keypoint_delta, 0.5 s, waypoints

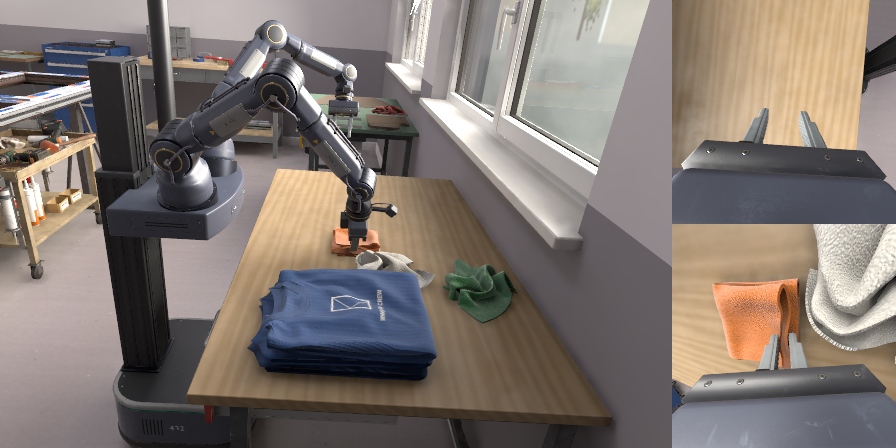R 90 587 1172, 0 93 37, 3 37 -93, 14. L 48 405 1725, 0 91 -42, -100 0 1, 44. Base. Camera 1421, 3 41 91, 100 -7 0

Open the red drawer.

R489449521502518473505511425 L500500501500500499500500499 B500500500
